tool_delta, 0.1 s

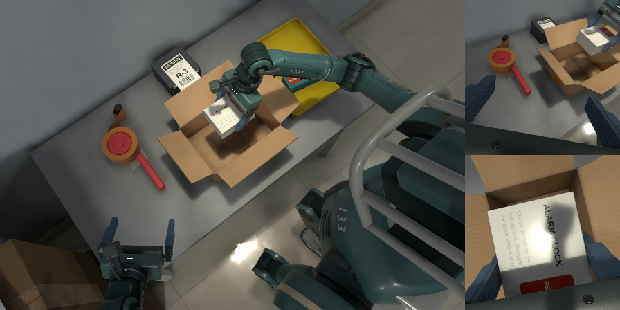R -15 966 439, -31 93 -22, -60 -1 80, 85. L -196 831 121, 0 56 83, 100 4 -3, 110. Base. Camera 1906, -1 95 32, 100 1 0

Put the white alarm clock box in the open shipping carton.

R497494534500501498498 L500500500
